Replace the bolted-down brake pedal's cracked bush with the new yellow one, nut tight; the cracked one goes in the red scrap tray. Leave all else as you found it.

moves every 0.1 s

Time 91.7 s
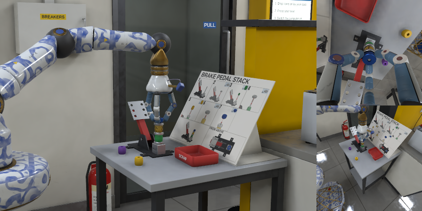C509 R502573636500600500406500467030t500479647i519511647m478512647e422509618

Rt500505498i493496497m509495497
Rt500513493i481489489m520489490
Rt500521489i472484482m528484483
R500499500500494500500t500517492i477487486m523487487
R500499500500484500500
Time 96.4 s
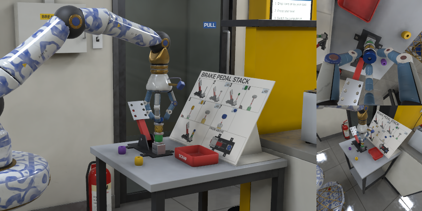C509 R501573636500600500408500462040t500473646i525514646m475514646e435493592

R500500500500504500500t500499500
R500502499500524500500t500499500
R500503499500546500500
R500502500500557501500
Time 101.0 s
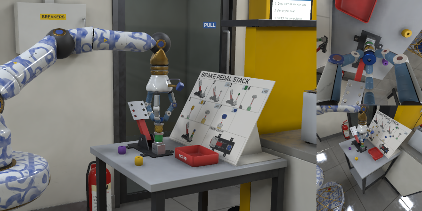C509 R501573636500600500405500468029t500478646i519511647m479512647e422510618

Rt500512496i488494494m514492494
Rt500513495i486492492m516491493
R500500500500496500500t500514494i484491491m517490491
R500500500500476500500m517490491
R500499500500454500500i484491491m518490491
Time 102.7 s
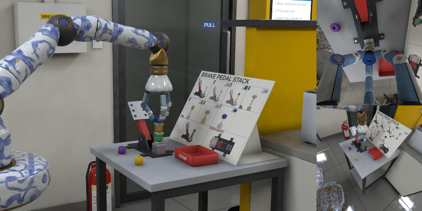C509 R501573636500600500600500492025t500480646i518510646m481511646e426499608

R501499499500441500500
R501499499501442499500
R501499499501441499500
R501499500500441499500t500519490m524489486
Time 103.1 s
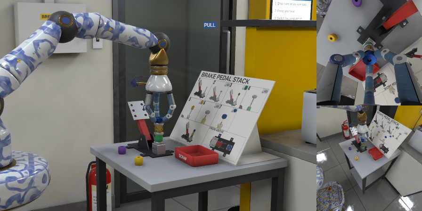C509 R501573636500600500570500572025t500480646i518510646m481511646e428496604

R502499500500442499500e505497493
R502499500501441500500
R501499500501441500500
R501499500500442499500
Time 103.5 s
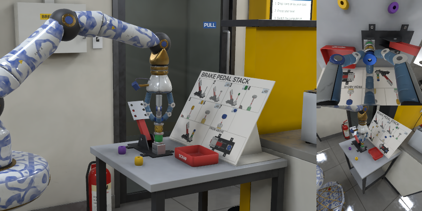C509 R501573636499600500491500600025t500481646i519510646m482512646e430495600

R501499501500442499500
R500499501500441499500e504498493
R500499501501442499500i477489487m523486487
R500499500501441499500
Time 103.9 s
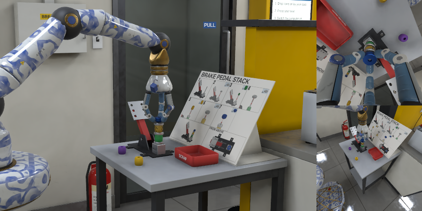C509 R502573636500600500418500558025t500481646i519510646m482512646e432494596

R500499500500441500500
R500499500500443500500
R499499500500452499500
R499499500500464499500e501498497
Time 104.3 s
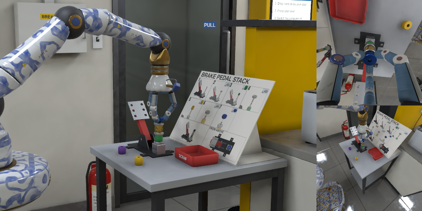C509 R502573636500600500402500480025t500481646i518511646m481511646e435493592

R499499500500480500500
Rm525488486
hold
hold
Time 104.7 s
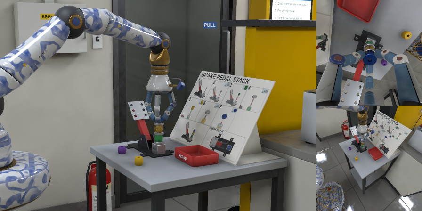C509 R502573636500600500407500463025t500481646i518511646m482512646e435493592

Rt500509496i488494495m513493494
Rt500499500i499500500m500499500
Ri501501500m499500500
Rt500499500m499501500
Rt500499500i501501500m499501500
Rt500498500i502502500m498501500
Rt500494500i505503500m496503500
Rt500494500m496502500
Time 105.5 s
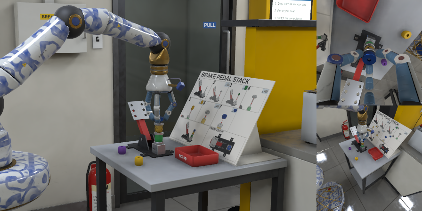C509 R501573636500600500407500464035t500475646i522513647m478513647e435493592

hold
hold
R500500500500513500500
R500500500500536500500
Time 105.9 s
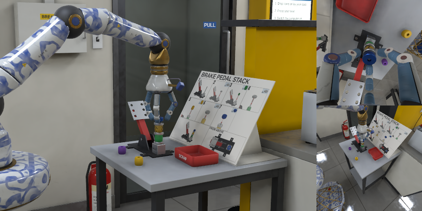C509 R501573636500600500404500470042t500471646i525514647m475515647e435493592

R500500500500552501500
R500500500500558501500
R500500500500558501500e493502511
R500499500500558501500
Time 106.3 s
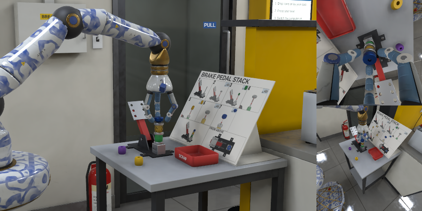C509 R501573636500600500413500549042t500471646i525514647m475515647e433494596

R500499500500559501500
R500500500500558500500
R500500500499558500500
R500500500499559501500e494505511
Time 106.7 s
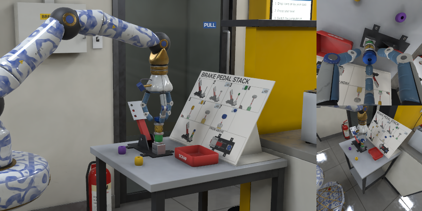C509 R501573636500600500481500598042t500471646i525514647m475515647e430494599

R500500500500559501500
R500500500500559501500
R500499500500559501500
R500500500500558501500e494506510
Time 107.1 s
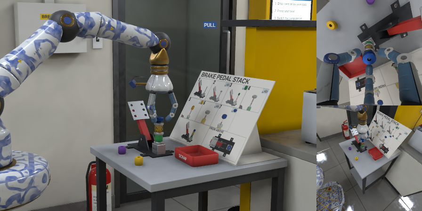C509 R502573636500600500563500578042t500471646i525514647m475515647e428496603

R500500500500559500500
R500500500500558500500
R500500499500559501500
R500500499500558501500
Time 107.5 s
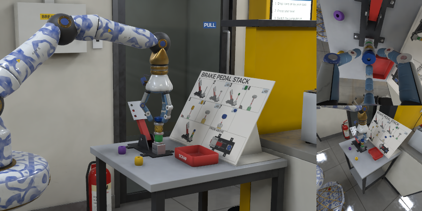C509 R501573636500600500600500501042t500471646i525514647m475515647e426499607

R500500500500558501500e495508510
R500500500500558500500
R500500500499558500500
R499499500500559501500
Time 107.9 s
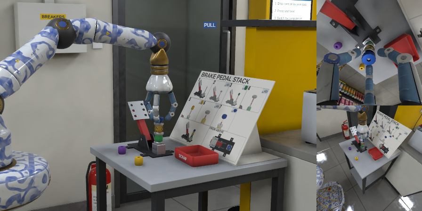C509 R501573636500600500566500425042t500471646i525514647m475515647e424502611

R500500500500559501500
R500500500500558500500e497509510
R500500500500558500500
R500500500500558501500
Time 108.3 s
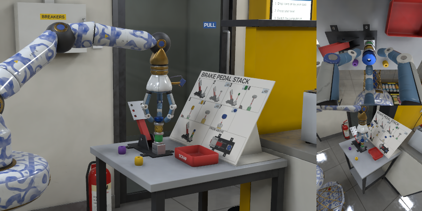C509 R501572636500600500484500401042t500471646i525514647m475515647e423505615

R500500499499558501500
R500500499499558501500e498510508
R500500500500553500500
R500500500500543500500
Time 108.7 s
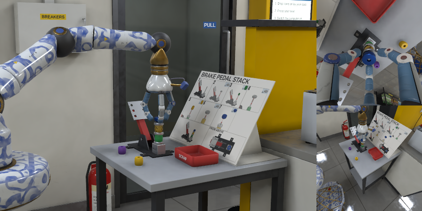C509 R501572636500600500416500446042t500471646i525514647m475515647e422509617

R500500500500528500500
hold
R500499500500503500500
hold
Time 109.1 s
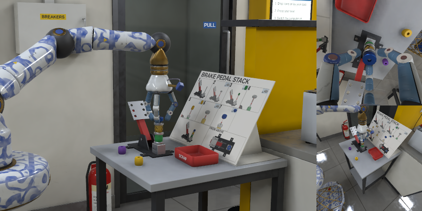C509 R501572636500600500405500468042t500471646i525514647m475515647e422509618

hold
Rt500504500i496498500m504497500
hold
Rt500504500i496498500m504497500
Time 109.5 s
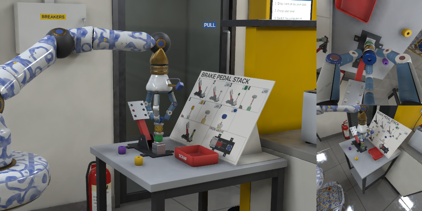C509 R501572636500600500405500468035t500475646i522513647m478512647e422509618

Rt500504500i496497500m505498500
Rt500504500i496497500m505498500
Rt500504500i496497500m502499500
R500500499t500502500i500500499m500500499
Rt500506497i490495495m511494495
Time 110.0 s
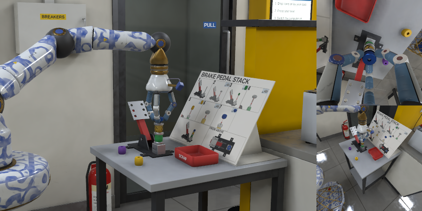C509 R501572636500600500405500468029t500478647i520511647m480511647e422509618

Rt500513493i482490490m520489489
Rt500519491i476486486m526485485
R500499500500487500500m525486485
R500499499500464500500
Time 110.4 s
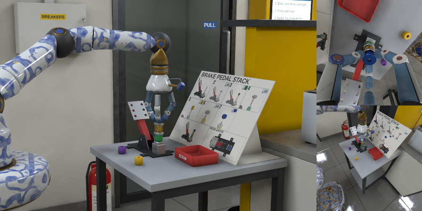C509 R501572636500600500411500455025t500480646i518510646m481510646e422509618

R500499499500447500500e502495495
R500499500500442499500m525488485
R500499500500441499500
R500499499500441499500
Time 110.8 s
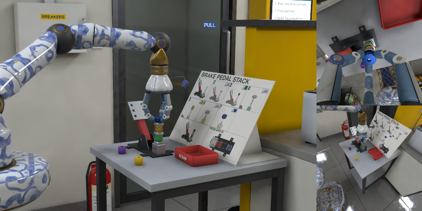C509 R501572636500600500475500403025t500480646i518510646m481509646e423506615

R500499499501441500500
R500499499501441500500e502494494
R500499499500441499500
R500499499500442499500
